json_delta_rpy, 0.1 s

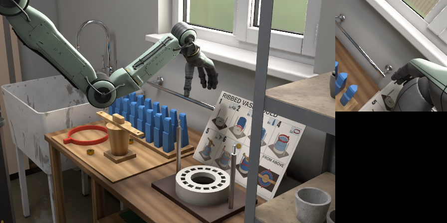R 650 -298 306, 0 0 -100, 100 0 0, 115, tips 19 -13 148, 27 125 149, 5 126 150, -16 126 145. Camera -701 -1155 814, 75 56 -35, 59 -80 0

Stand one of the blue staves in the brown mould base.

{"arm": {"middle": {"middle_x": 0.0, "middle_y": -2.0, "middle_z": 0.0}}}
